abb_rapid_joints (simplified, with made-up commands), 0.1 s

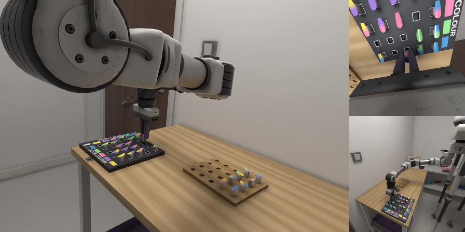R joints -6 81 -96 80 -98 83 -96, 638 429 54, 0 0 -100, -7 100 0, 12. Torso joints 688. Base. Camera 163 -272 382, 64 72 -27, 76 -64 9
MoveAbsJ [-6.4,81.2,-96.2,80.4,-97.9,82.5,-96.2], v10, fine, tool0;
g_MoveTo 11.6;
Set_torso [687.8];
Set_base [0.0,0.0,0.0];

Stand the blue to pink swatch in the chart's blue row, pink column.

MoveAbsJ [-6.3,80.8,-96.0,80.4,-98.5,82.8,-96.2], v30, fine, tool0;
g_MoveTo 8.6;
Set_base [-0.1,-0.2,0.0];
